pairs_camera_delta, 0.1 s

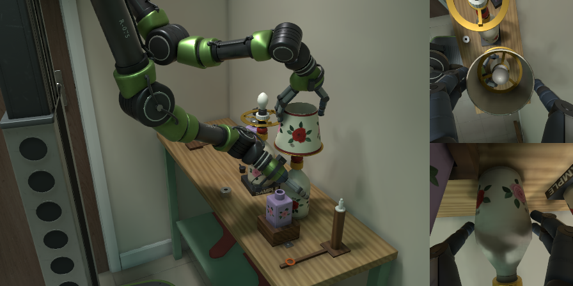R 242 136 1275, 61 50 61, -48 -38 79, 92, tips 0 -54 145, 12 55 146, -12 55 146. L 243 -85 1170, 0 75 66, 99 -9 11, 104, tips 0 60 146, 12 -60 147, -12 -62 147. Base. Camera 792, -3 -90 -44

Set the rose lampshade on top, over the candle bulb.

R: position x=-24 y=-20 z=-25 rotation rx=+0.1 ry=-0.1 rz=-0.1 grip=+29 thumb thumb_x=+0 thumb_y=-17 thumb_z=+0 index index_x=+0 index_y=+15 index_z=+0 middle middle_x=+0 middle_y=+17 middle_z=+0 | L: position x=+1 y=-30 z=-27 rotation rx=+0.0 ry=-0.1 rz=+0.1 grip=+22 thumb thumb_x=+0 thumb_y=+12 thumb_z=+0 index index_x=+0 index_y=-11 index_z=+0 middle middle_x=+0 middle_y=-11 middle_z=+0 | base forward=+0 left=+0 turn_left=+0.0
